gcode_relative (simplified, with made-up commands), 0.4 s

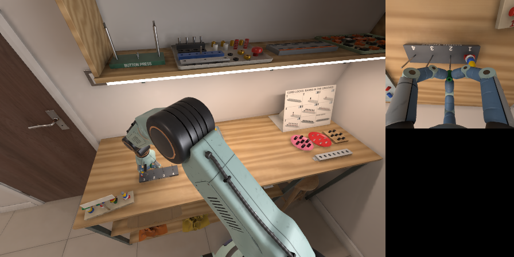R 468 352 99, 10 -3 -99, 45 89 2, 10, tips 0 -13 132, 11 6 132, -11 6 132. Base. Camera 48 197 774, 70 -11 -71, -16 -99 0

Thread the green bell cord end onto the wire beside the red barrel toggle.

G91 G1 X-0.1 Y0.1 Z-5.9 A0.0 B0.0 C0.0 S0.0
